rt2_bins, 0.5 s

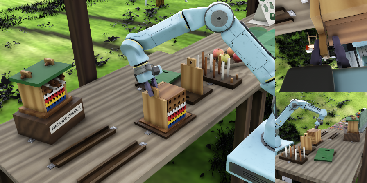R 476 286 165, -42 0 -91, 0 -100 0, 23. Base. Camera -293 1087 771, 64 -61 -47, -71 -70 -8

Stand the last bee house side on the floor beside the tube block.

0 128 129 151 128 128 128 174 128 128 128
